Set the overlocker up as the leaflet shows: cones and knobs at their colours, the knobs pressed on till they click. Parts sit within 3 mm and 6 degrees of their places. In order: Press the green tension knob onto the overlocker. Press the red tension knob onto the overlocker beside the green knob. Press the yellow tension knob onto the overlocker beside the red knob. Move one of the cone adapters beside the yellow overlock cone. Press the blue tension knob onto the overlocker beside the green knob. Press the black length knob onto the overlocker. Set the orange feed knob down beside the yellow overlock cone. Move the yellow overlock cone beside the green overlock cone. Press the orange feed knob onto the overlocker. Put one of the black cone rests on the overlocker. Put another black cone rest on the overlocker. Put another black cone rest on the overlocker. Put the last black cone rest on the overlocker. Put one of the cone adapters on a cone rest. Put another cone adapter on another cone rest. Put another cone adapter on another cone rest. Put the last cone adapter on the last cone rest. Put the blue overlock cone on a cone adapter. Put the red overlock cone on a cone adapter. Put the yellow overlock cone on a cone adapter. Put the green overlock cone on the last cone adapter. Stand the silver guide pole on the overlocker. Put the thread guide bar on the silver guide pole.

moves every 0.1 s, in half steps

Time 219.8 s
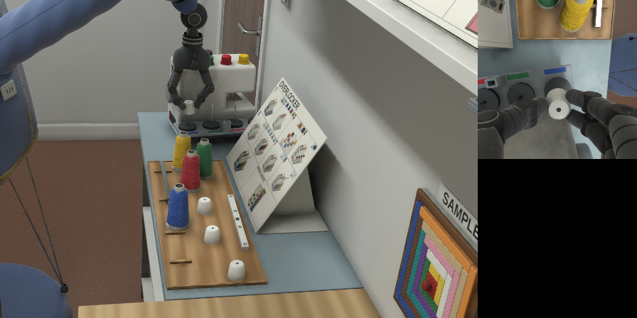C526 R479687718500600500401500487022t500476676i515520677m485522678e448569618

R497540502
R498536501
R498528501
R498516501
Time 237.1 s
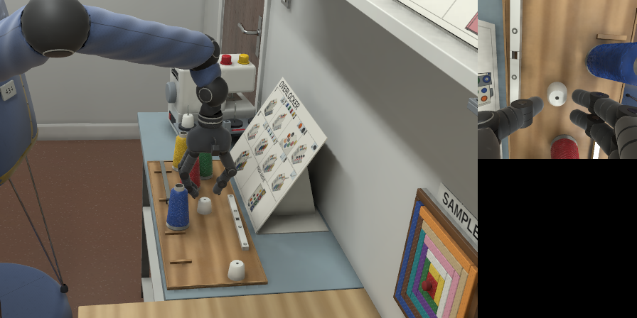C526 R497705622500600500402500481037t500470676i515529678m485529678e424583549

R500524500
R500532500
R500530503
R498522501
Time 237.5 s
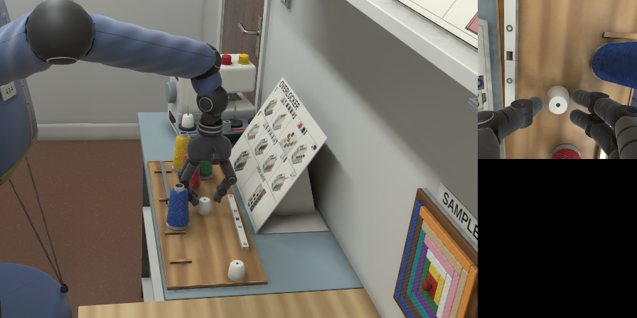C526 R497711622500600500402500481037t500470676i515529678m485529678e426587549

R498514501e508524491
R498506501e507522489
hold
hold
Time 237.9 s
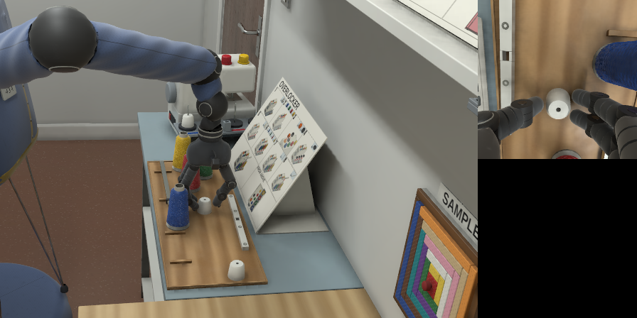C526 R497714621500600500402500481037t500470676i515529678m485529678e427590548

hold
Rt500505500i500496500m500496500
hold
Ri500496500m500496500
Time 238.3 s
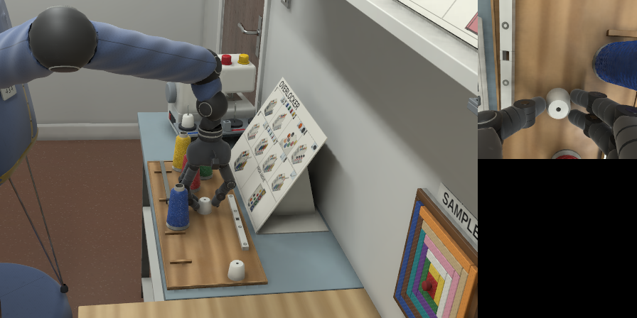C526 R497714622500600500402500481031t500473676i515526678m485526678e427590548

Rt500504500i500496500m500496500
Rt500501500i500501500m500501500
Rt500508497i500494498m500494498
Rt500519493i500486496m500486496
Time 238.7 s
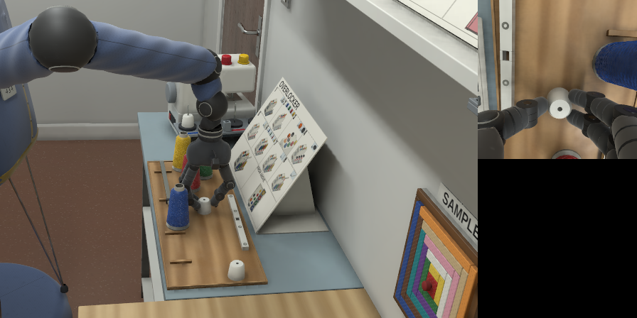C526 R497714622500600500402500481023t500478675i515523677m485523677e427590548

Rt500525489i500480493m500480493
Ri500482494
Rt500520492i500484495m500483495
Rt500517493i500486495m500485495
Rt500515494i500487496m500486496
R498488504t500514495i500488496m500488496
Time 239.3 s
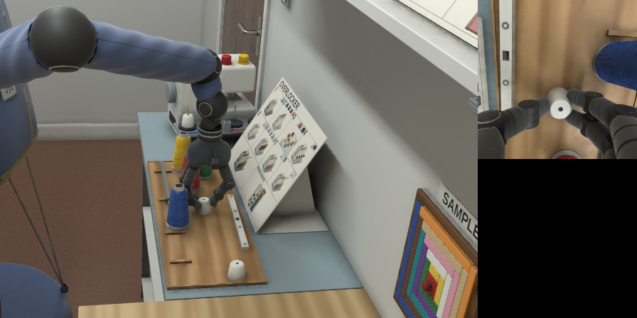C526 R497714622500600500402500481020t500479675i515521677m485522677e427590548

R498472504t500513496i500490497m500489497
R499448511t500512496m500490497
R503428526t500511496i500491497
R506420549t500510496i500492497m500491497e503458536
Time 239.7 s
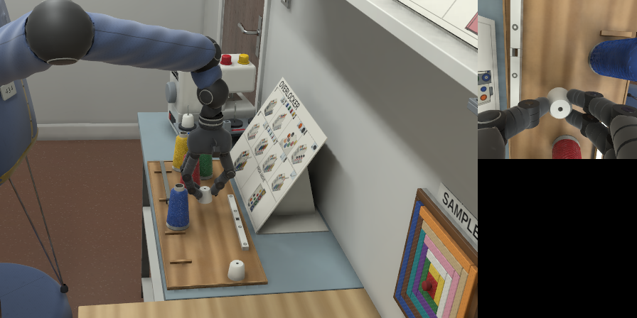C526 R497704624500600500402500481021t500479676i515522677m485522678e426585549

R510422571t500509497i500493498m500492498e515456554
R512434587t500508497i500494498m500493498e526464566
R514448599e533472571
R515458603t500507498e538478574
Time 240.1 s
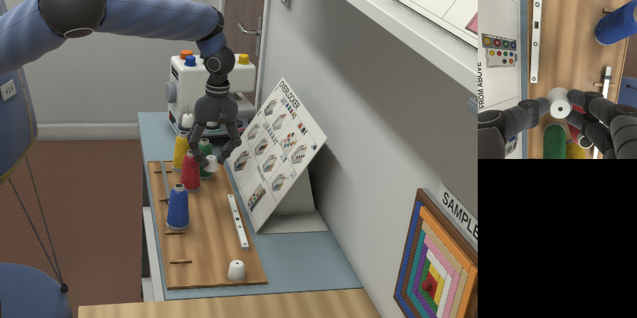C526 R500690641500600500402500481021t500479676i515522677m485522678e430576563

R514466606m500494498e539484576
R514472606e539488579
R514476609i500495499e539492582
R514478609t500507498e536494584
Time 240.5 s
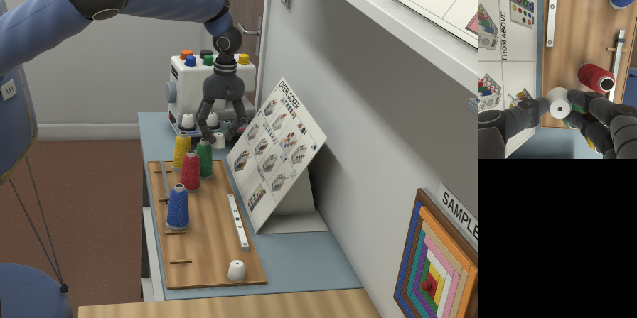C526 R504684664500600499402500481021t500478676i515522677m485522678e438572581

R514478609e534496585
R514478609t500506498i500496499e532498586
R515478610t500505498m500496499e530498591
R516480607i500497499e527500593
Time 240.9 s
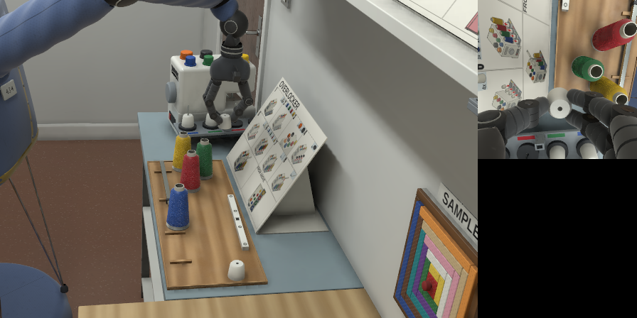C526 R508680687500600499402500481022t500478676i515522678m485522678e445570601

R514480609e523502594
R514482609e520504596
R515484610e507492606
R515486610e498484614
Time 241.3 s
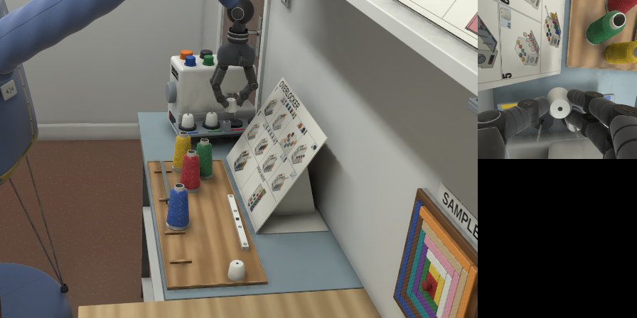C526 R511677707500600499402499481022t500478676i515522678m485522678e448569623

R513490607e501496608
R510502591
R509516564502498499500
R506518536
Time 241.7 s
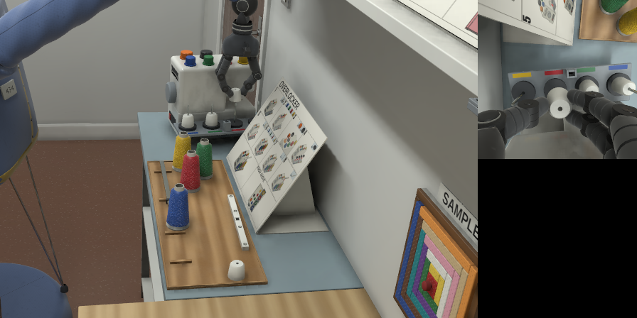C526 R515677729500600499402499481022t500478676i515522678m485522678e449570643

R501508514
R497498505
hold
hold
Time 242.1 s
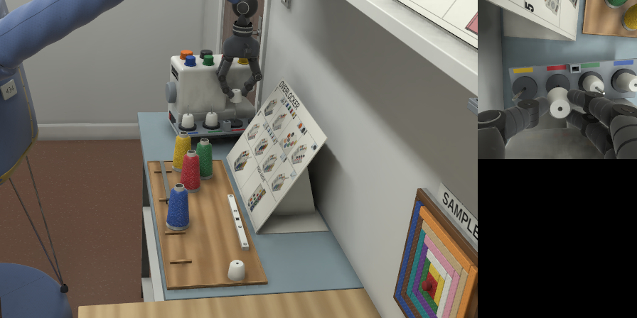C526 R515678731500600500402500480022t500478676i515522678m485522678e449571644

R498500501
R500502500
R500504500
R500506503
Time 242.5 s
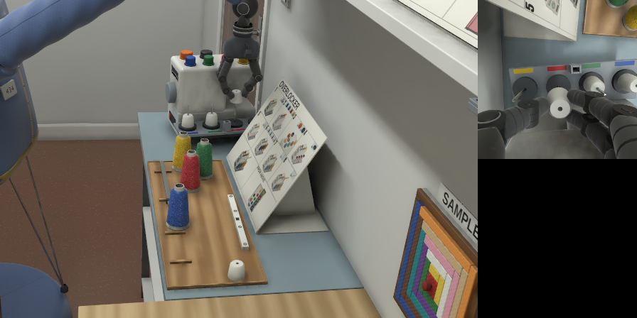C526 R516679731500600500402500480022t500478676i515522678m485522678e450571644

R497508502498500501500
R497510502
hold
R498502501
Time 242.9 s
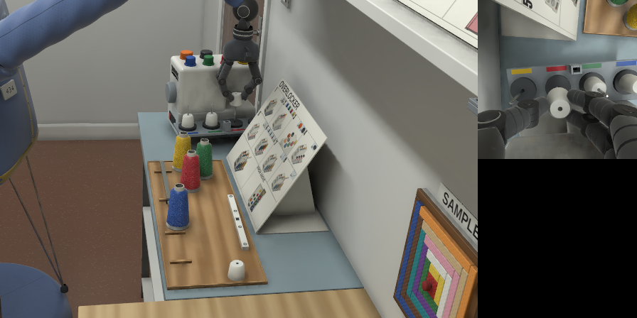C526 R516681731499600499402499480022t500478676i515522678m485522678e450572644

hold
hold
hold
R498514501
R498530501
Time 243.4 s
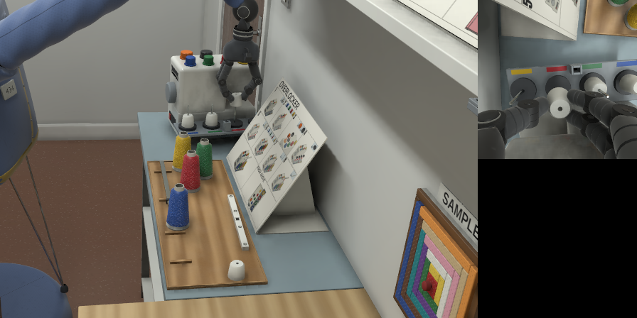C526 R516682731500600499402499480022t500478676i515522678m485522678e451573644

R498540501
R498538501
R497540502
R497536502502500499500
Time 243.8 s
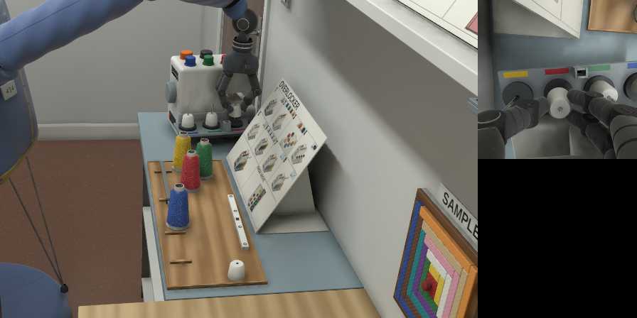C526 R516691731499600499402499480022t500478676i515522678m485522678e454578643

R497526502
R498516501
R498508501
hold
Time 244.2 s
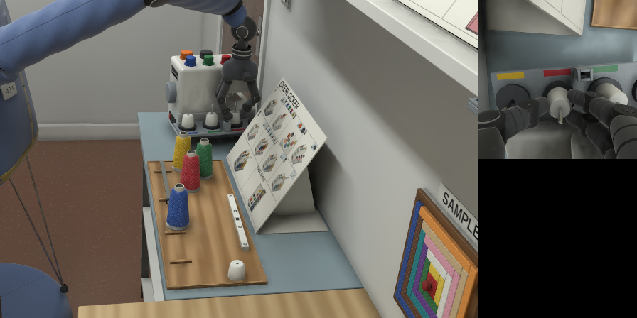C526 R516696731500600500402500480022t500478676i515522678m485522678e456581642

hold
hold
Rt500503499i500498499m500497499
Rt500501500i500499500m500499500
Rt500498500i500502500m500502500
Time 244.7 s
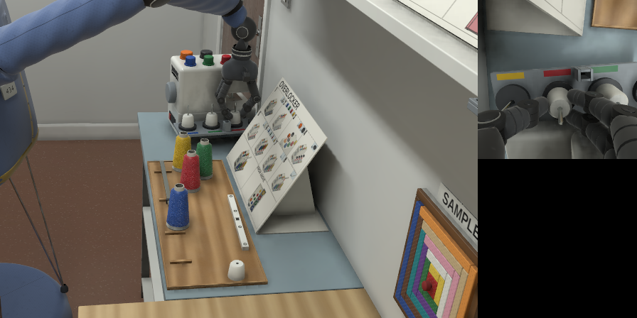C526 R516696731500600500402500480022t500478676i515522678m485522678e456581642

Rt500497500i500503500m500503500
Rt500496500i500504500m500504500
Rt500494500i500506500m500506500
Ri500504500m500504500
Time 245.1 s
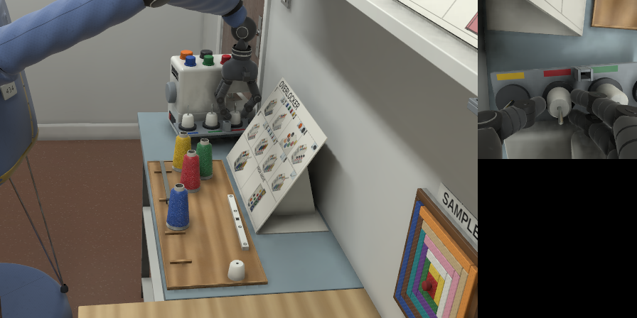C526 R516696731500600500402500480034t500472677i515528678m485528678e456581642

hold
hold
Rt500499500
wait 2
R498488501
R498470501e490484510
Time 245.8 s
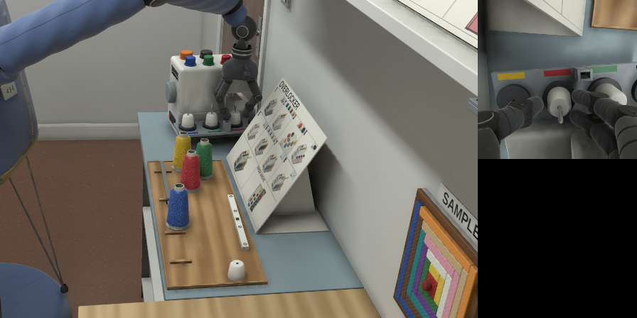C526 R516695731500600500402500480037t500469677i515529678m485529678e456580642

R499450488
R498434468
R499436440
R500452413
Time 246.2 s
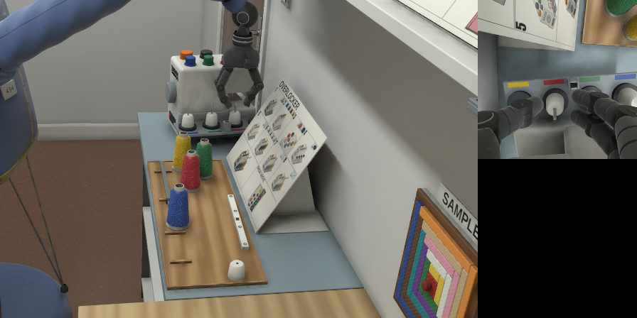C526 R516682722500600500402500480037t500469677i515529678m485529678e451573636

R502472396
R502488392498498501500e486486417
R500500390e485490420
R500506393e487498419
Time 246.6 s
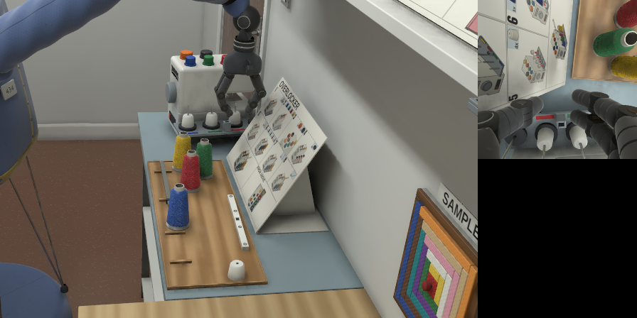C526 R516681698500600500402500479037t500469677i515529678m485529678e447568617

R500512393e487506419
R502516392e485508420
R500516390498498501500e484508421
R502514392e483508424
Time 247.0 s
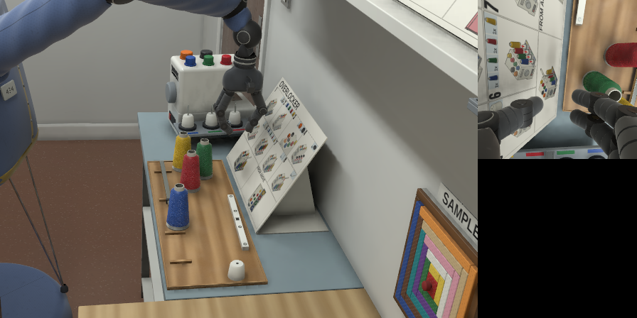C526 R516685674499600500402500478037t500469677i515529678m485529678e443569599

R502514392e480510426
R500516393499498498500e479510428
R500516393e477512429
R500514390e478514433
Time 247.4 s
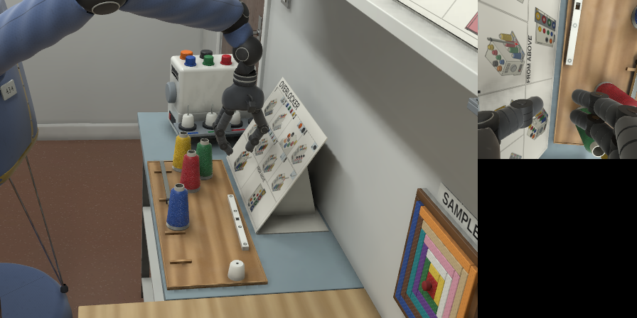C526 R517689650500600501403500478037t500469677i515529678m485529678e438571582

R500516390e478520433
R502516392e484540421
R500514393498498501500e482544422
R500516390e478532433
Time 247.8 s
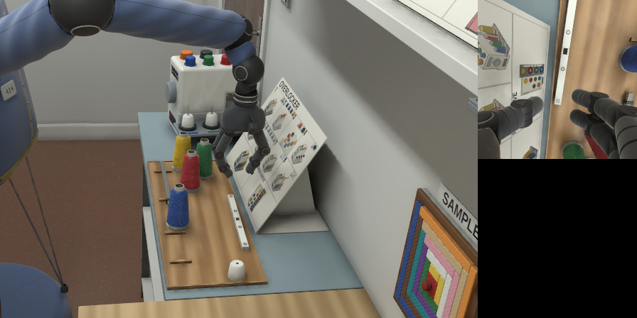C526 R517693626500600501403500477037t500469677i515529678m485529678e432577565

R500514393e474520444
R500514393e472516448
R500514393499498498500e473520450
R502516392e473520453
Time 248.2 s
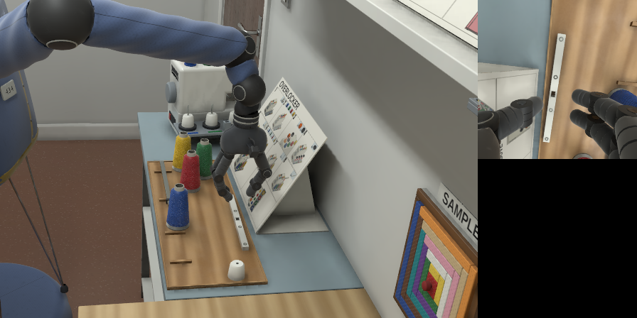C526 R517697602500600501403500476037t500469677i515529678m485529678e425581553

R500516390
R502514392e478536449
R500514393e481548446
R500516393
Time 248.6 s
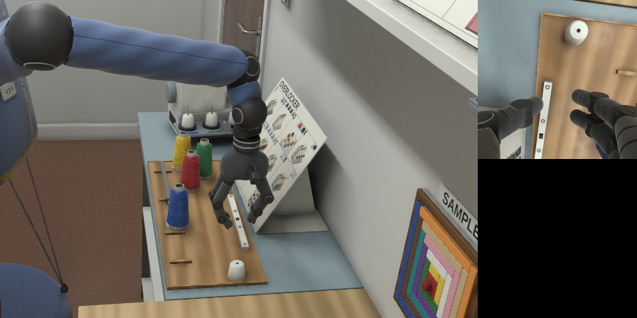C526 R518701578500600501403500476037t500469677i515529678m485529678e419587541

R500516393497498500500
R501512398
R499510412
R499508434
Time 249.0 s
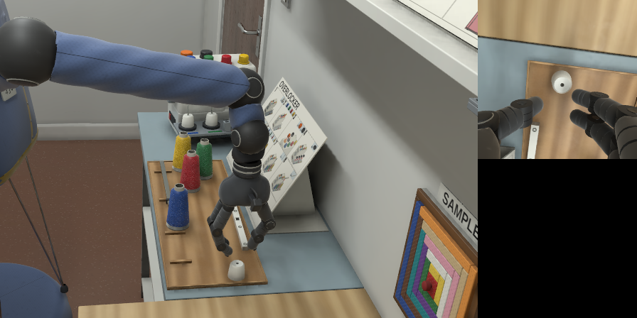C526 R518704557500600501403500475037t500469677i515529678m485529678e414592534

R499504460
R499500483
hold
hold
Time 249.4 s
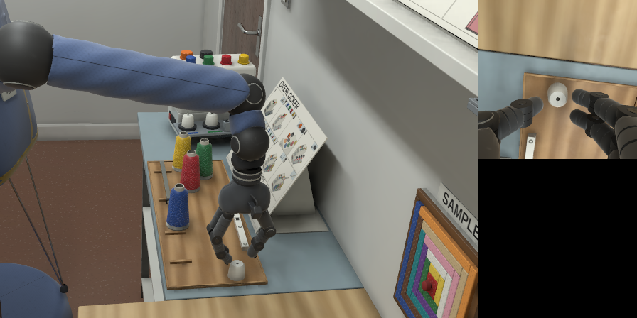C526 R518705553500600500403500475037t500469677i515529678m485529678e413593533

hold
hold
R498494504
hold
hold
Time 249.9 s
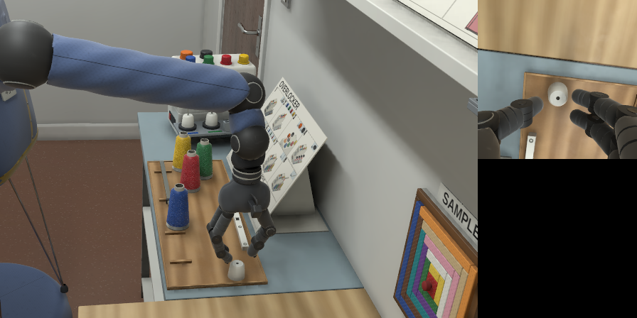C526 R518705554500600500403500475037t500469677i515529678m485529678e413593533

hold
R498510501e507506502
R498524501
R497532502e509534488
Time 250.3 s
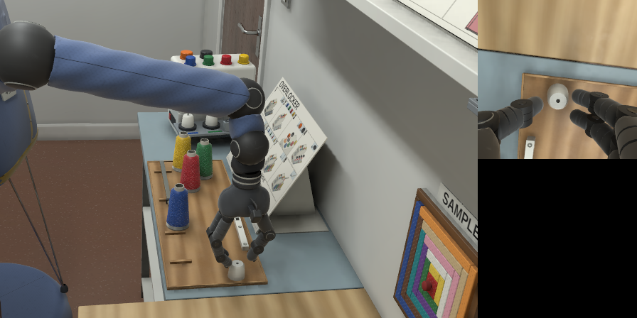C526 R518708554500600500403500475037t500469677i515529678m485529678e414594533

R497530502e508546481
R497524500e506536485
R498514501
R498506504
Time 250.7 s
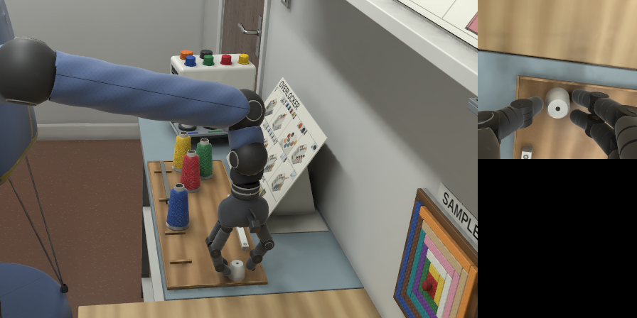C526 R518714554500600500403500475037t500469677i515529678m485529678e415600530

hold
hold
hold
Rt500505500i500496500m500495500
hold
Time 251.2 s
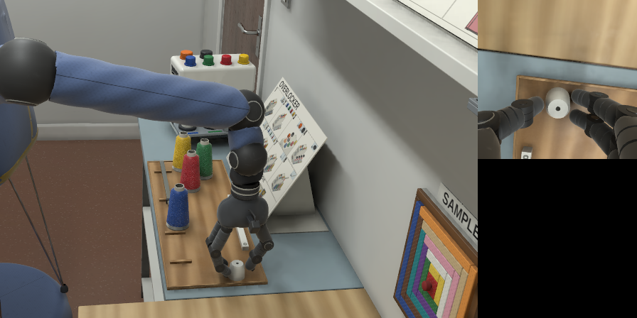C526 R518714554500600500403500475036t500470677i515528678m485528678e415600530

Rt500505500i500496500m500495500
Rt500505500i500496500m500495500
Ri500496500
Rt500510497i500493498m500492498
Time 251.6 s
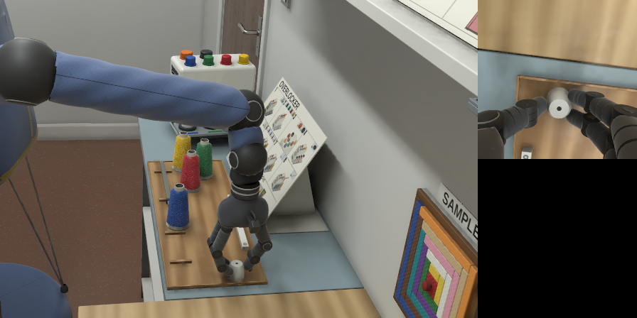C526 R518714554500600500403500475025t500476677i515523678m485523679e415600530

Rt500520492i500486495m500484494
Rt500522490i500485494m500482493
Rt500514494i500489496m500488495
Rt500509496i500493497m500492497
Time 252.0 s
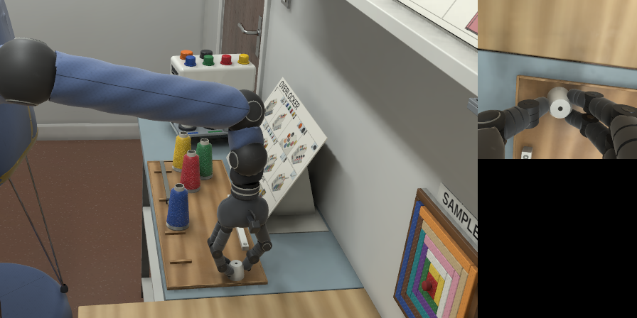C526 R518714554500600500403500475021t500478676i515522677m485521677e415600530

Rt500508497i500493498
Rm500493498
R499488506t500510496m500492497
R499474511t500511496i500492497
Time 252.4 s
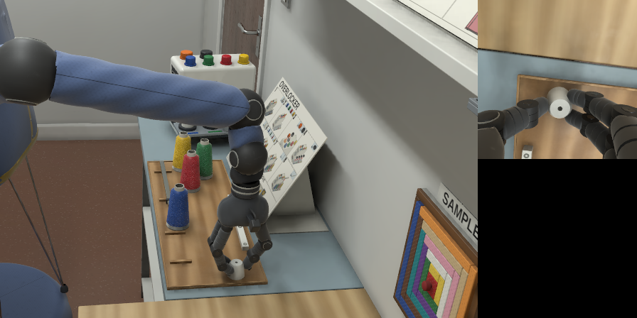C526 R518713554500600500403500475022t500478676i515522677m485521677e415600530

R501462530500498500500
R503458559500496500500
R504458583500496500500
R504458596500494500500e527476537
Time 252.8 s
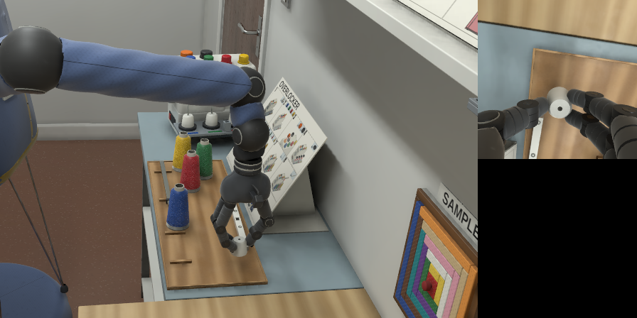C526 R519704568500600500404500472022t500478676i515522677m485521677e417596534

R506460602500494500500e531474542
R506460602500494500500e533476545
R506462605501494502500e533480545
R506464605501494502500e536482548
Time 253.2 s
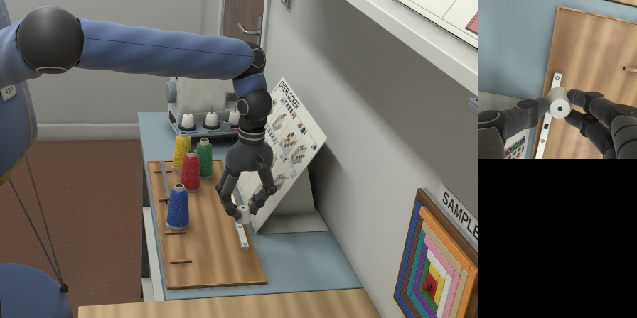C526 R521697590500600500405500468022t500478676i515522677m485521677e423589544

R506464605500494500500t500513495i500490497m500490497e534482550
R506464605502494499500t500512496i500491497m500491497e532482551
R506464607503492500500e535482554
R506464605501492502500t500512495m500490497e536482558
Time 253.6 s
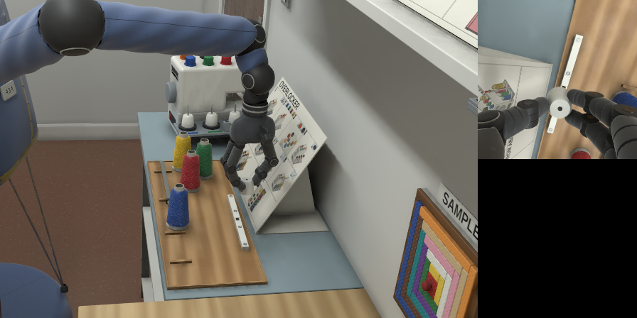C526 R523689612500600500407500463021t500478676i515522677m485521677e430584555

R506466605500492500500e535484561
R506466605502494499500e531480565
R504464606502494499500e522460577
R504462606500492500500e521460582
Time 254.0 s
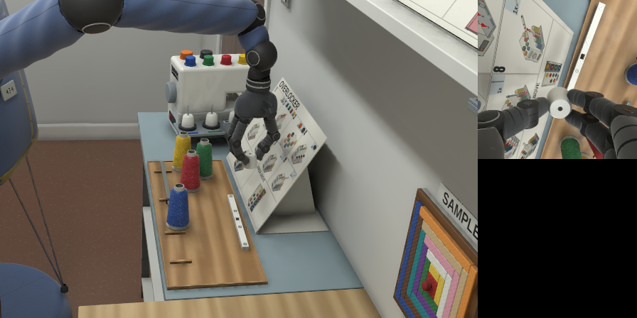C526 R525682634500600500409500458021t500478675i515522677m485521677e436577570

R504464606500492500500t500514495i500489497m500489496e525474577
R508466603500494500500t500512496i500491497m500490497e527486573
R508466603503492500500e527488573
R506466605503492500500t500511496
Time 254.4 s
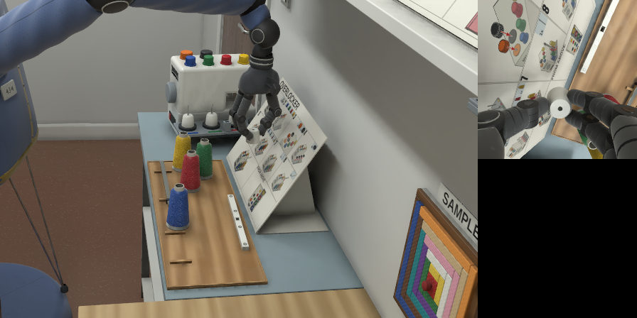C526 R527676657500600500412500453021t500478675i515522677m485521677e441571587

R503464604500492500500t500512496i500490497
R504464606500492500500e518488588
R506466607502494499500t500511496i500491497m500491497e505472598
R506466605502494499500e502472600
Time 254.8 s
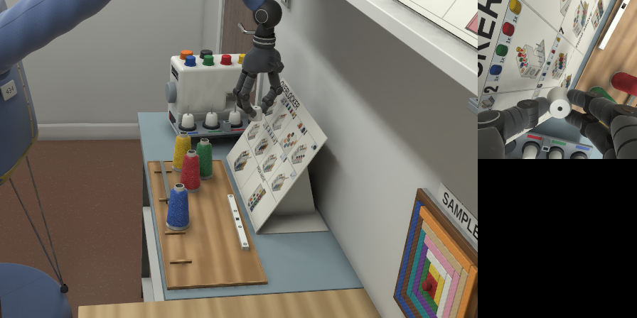C526 R528669676500600500414500449021t500478676i515522677m485521677e443566607

R503464604500492500500
R505466603500492500500t500513495i500490497m500489496
R506468605502494499500t500510496i500492497m500492497
R506468605502494499500
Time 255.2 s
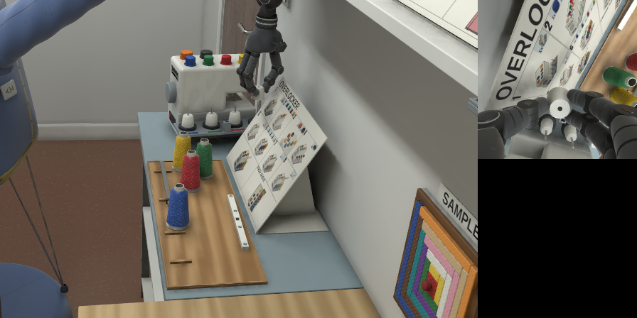C526 R530662701500600500417500444021t500478676i515522677m485521677e444563628

R506474607502494499500t500511496m500491497
R505482610499494498500
R504498609499494498500t500513495i500491497m500490496
R504516606502494499500t500511496m500491497
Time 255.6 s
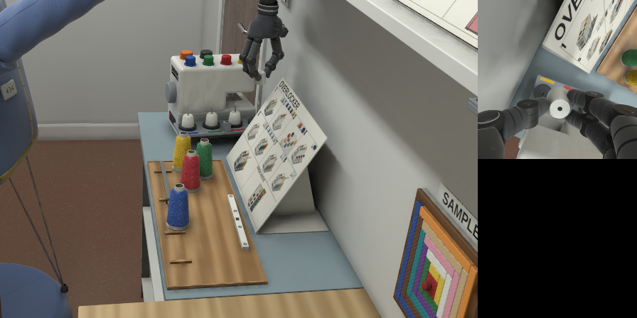C526 R532659725500600500420500440021t500478676i515522677m485521677e445566651

R506542589502494499500t500514495i500490497m500489496
R505568568502494499500t500516494i500488496m500488496
R501576543502496499500t500518493i500486495m500486495
R498564520502496499500
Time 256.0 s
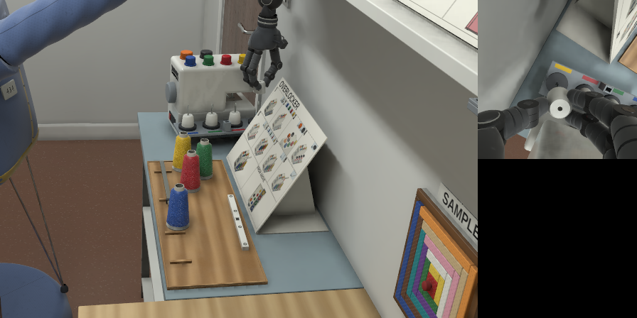C526 R533674738500600500422500437021t500478675i515522677m485521677e449575662

R497540505t500517493i500487495
R497516500
R497502500t500511496i500491497m500491497
Rt500510496i500492498
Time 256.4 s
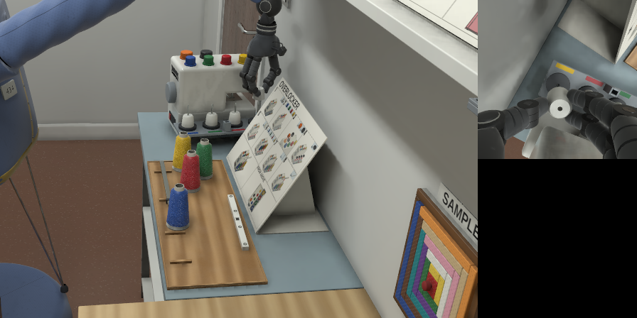C526 R533677738500600500423500437021t500478676i515522677m485521677e451578661

hold
Rt500511496
hold
R497498500
hold
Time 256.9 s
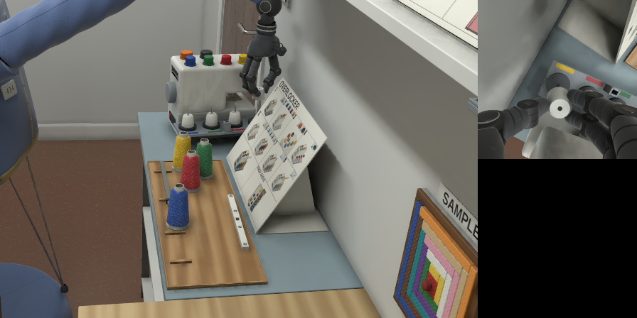C526 R533677738500600500423500437021t500478676i515522677m485521677e451578660

R497498500
hold
hold
R498500501
R498504501
